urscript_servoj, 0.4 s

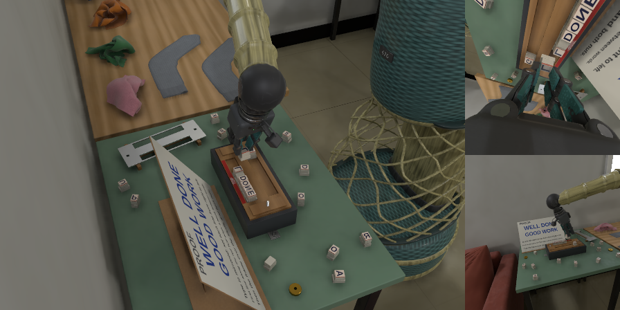R joints 111 0 73 82 107 100 -18, 709 174 139, 2 -41 -91, 100 8 -1, 19. Torso joints 478. Camera 973 863 822, -24 -67 -70, -94 35 -2
servoj([1.9347, -0.0065, 1.2786, 1.4261, 1.8617, 1.7530, -0.3157])
rq_move(212)
set_torso([0.478])

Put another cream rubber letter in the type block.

servoj([1.9142, -0.0072, 1.2513, 1.3873, 1.8567, 1.7504, -0.2913])
rq_move(255)
